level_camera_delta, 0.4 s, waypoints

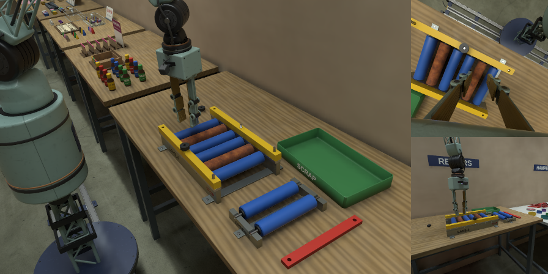R -117 571 1035, 0 100 2, -74 -1 67, 49. Base. Camera 715, -5 54 84, 100 10 0

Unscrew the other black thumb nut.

R493492422498568501500 B500500500
